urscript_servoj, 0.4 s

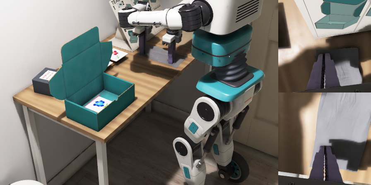R joints 73 10 -100 105 -110 82 -94, 320 19 14, 0 0 -100, 21 -98 0, 4. L joints 76 15 -96 75 -101 78 -106, 499 54 14, 0 0 -100, 21 -98 0, 4. Torso joints 373. Base. Camera -884 1458 1106, 58 -58 -57, -71 -71 0
servoj([1.2677, 0.1741, -1.7525, 1.8293, -1.9172, 1.4327, -1.6463]) # right
rq_move(247) # right
servoj([1.3227, 0.2653, -1.6691, 1.3110, -1.7612, 1.3537, -1.8498]) # left
rq_move(247) # left
set_torso([0.373])
set_base([0.000, 0.000, 0.0000])

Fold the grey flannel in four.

servoj([1.2652, 0.1728, -1.7549, 1.8236, -1.9174, 1.4305, -1.6495]) # right
rq_move(241) # right
servoj([1.3213, 0.2373, -1.6652, 1.2392, -1.7542, 1.3487, -1.8934]) # left
rq_move(241) # left
